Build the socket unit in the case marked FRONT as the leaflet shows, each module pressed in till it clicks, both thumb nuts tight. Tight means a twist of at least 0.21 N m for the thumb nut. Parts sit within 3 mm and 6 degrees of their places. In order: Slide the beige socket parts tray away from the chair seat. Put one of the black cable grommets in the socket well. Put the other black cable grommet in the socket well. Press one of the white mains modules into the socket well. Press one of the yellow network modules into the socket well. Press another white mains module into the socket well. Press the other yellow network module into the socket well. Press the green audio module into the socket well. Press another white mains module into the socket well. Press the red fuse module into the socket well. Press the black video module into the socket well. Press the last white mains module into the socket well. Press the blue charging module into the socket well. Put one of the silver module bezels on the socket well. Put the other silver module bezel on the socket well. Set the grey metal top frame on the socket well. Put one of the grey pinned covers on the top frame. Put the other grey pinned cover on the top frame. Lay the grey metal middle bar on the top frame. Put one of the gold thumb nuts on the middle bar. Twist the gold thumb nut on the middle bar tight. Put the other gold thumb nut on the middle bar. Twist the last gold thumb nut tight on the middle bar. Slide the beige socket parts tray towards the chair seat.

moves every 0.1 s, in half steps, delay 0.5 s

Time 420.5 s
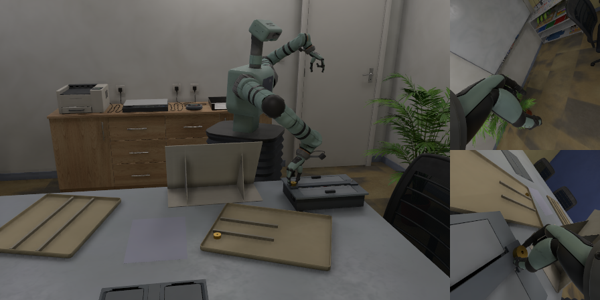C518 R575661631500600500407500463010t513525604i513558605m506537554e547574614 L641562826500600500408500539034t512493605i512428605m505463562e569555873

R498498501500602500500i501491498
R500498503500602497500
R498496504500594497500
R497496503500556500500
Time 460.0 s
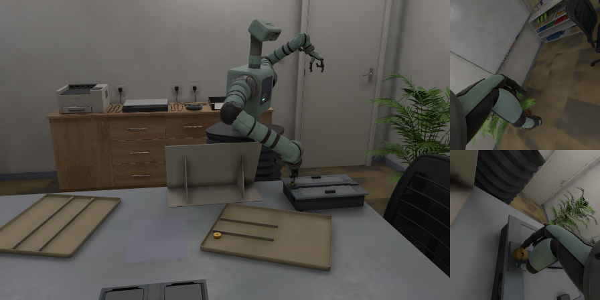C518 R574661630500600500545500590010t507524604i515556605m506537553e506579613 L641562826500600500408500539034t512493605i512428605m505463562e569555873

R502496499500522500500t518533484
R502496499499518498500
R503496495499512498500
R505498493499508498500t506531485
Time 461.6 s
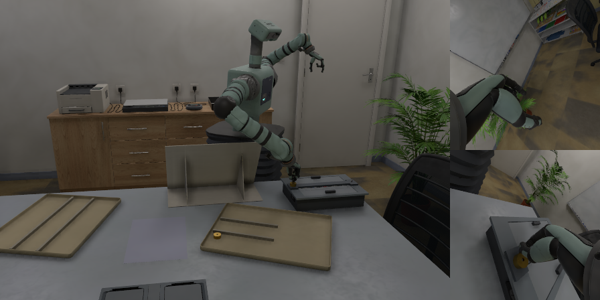C518 R575661632500600501578500563000t522552595i514546603m506537553e500574614 L641562827500600500408500539034t512493605i512428605m505463562e569555873

Rt493485505m500498504
Rt494490503i500497499m500498505
Rt496502499i503484493m500499504
R496498493t497513493i505473486m500500502
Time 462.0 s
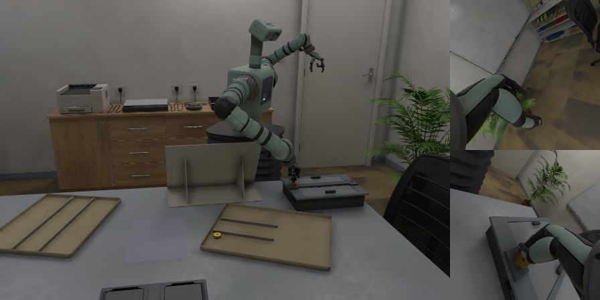C518 R575661632500600501578500563000t522548596i514546603m506539551e500574614 L641562826500600500408500539034t512493605i512428605m505463562e569555873

Rt497515492i505474485m500501499
R498494494
R497490497t496515491i505475485
R497484500499496498500t492489506i499507502m500499508
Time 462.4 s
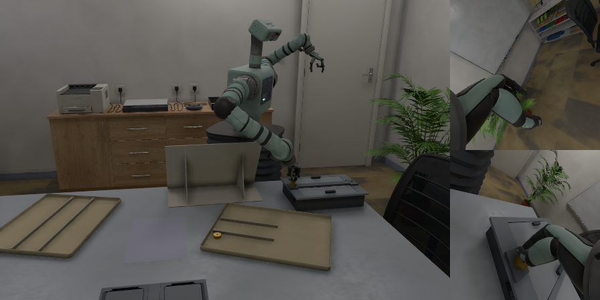C518 R575661632500600501578500562000t520542599i513549604m506537554e500575614 L641562826500600500408500539034t512493605i512428605m505463562e569555873

R497476497499490498500t492491506
R497478497500488500500
Rt495497502i500502500
R500496503500498500500t500510495i502487495m500500499
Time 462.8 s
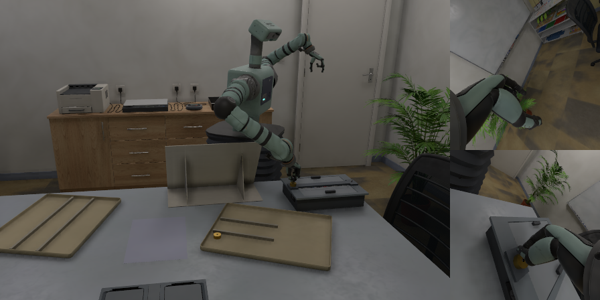C518 R575661632500600501578500562000t521544598i514545603m506537555e500574614 L641562826500600500408500539034t512493605i512428605m505463562e569555873

Rt499501500i500499500m499500500
Ri499500501
Ri499501502
Rt500498501
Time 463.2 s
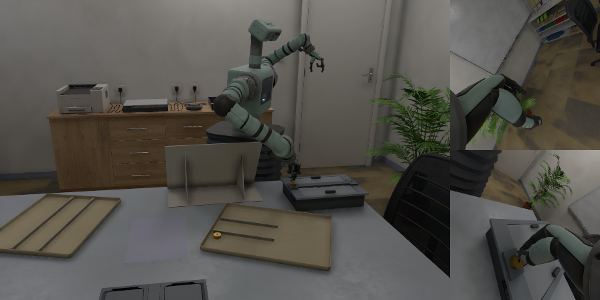C518 R574657632500600500574500567000t515536604i513551605m506536562e500572613 L641562826500600500408500539034t512493605i512428605m505463562e569555873

R499496498500488500500t500488500i500505500
R502492496500468500500t500482500i500511500
R502492493500454500500t500479500i500515500
R501492492500448500500
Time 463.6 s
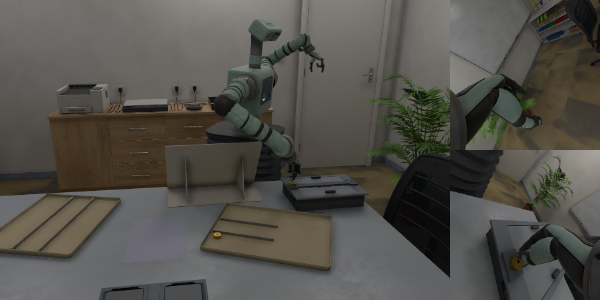C518 R575657632500600500574500567000t513537604i513549605m505536562e500572613 L641562826500600500408500539034t512493605i512428605m505463562e569555873

R500494494500446500500
R499498493498446501500
R501498492498448501500t500499500
R500498494500452500500
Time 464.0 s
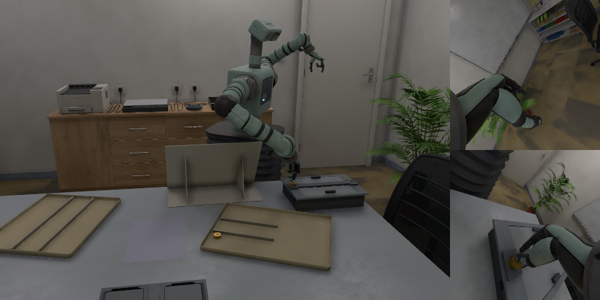C518 R575657632500600500566500575003t513529605i513553605m505536562e501573613 L641562826500600500408500539034t512493605i512428605m505463562e569555873

R499500496500462500500
R499502498498472501500
R498504501498484501500
R498504501
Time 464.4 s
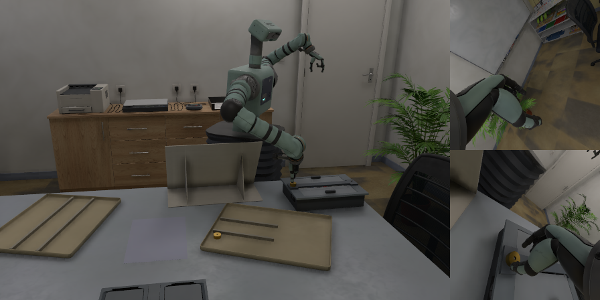C518 R575656630500600500530500595023t513514605i513564606m505536562e508577612 L641562826500600500408500539034t512493605i512428605m505463562e569555873

hold
hold
hold
hold
